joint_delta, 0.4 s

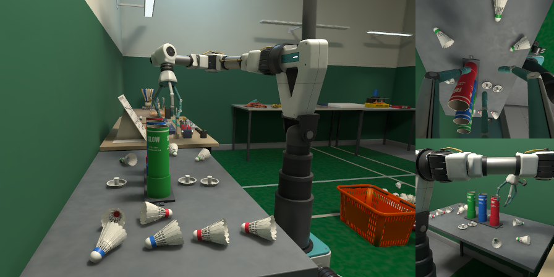R joints 100 69 -96 98 -73 82 55, 505 -271 233, 0 29 -96, -88 44 14, 77, tips 0 -45 200, 39 22 200, -39 22 200. Torso joints 318. Base. Camera 699 935 374, -29 -94 -20, -96 29 2

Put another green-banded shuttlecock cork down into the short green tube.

R409612487443538443315501t500499500i500500500m500500500 B500500500
